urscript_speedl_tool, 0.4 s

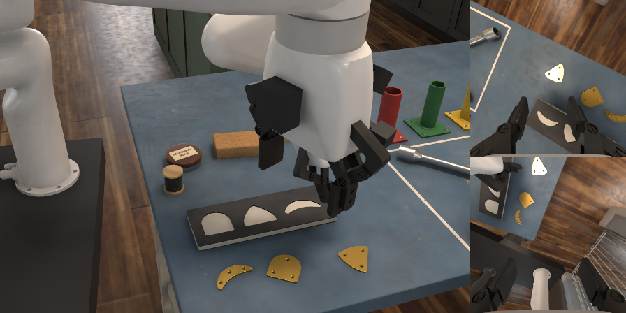R 72 316 410, 0 100 0, 65 0 -76, 89. L 158 458 593, 34 93 -15, -70 14 -70, 59. Camera 584, 0 58 82, 100 -1 0

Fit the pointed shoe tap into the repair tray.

speedl(in_tool([0.000, 0.000, 0.000, 0.00, 0.00, 0.00]), a=5) # right
rq_move(0) # right
speedl(in_tool([0.039, 0.015, 0.131, -0.31, -0.60, 0.25]), a=5) # left
rq_move(86) # left
